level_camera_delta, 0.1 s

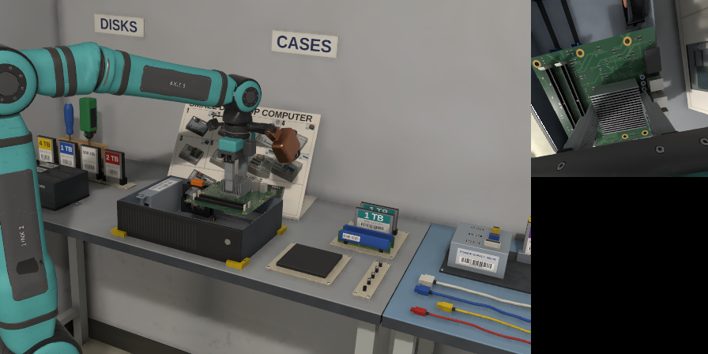R -50 495 1390, 0 100 0, 43 0 90, 56. Base. Camera 1430, 2 32 95, 100 -5 0

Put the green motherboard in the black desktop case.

R500504501500500500490 B500500500
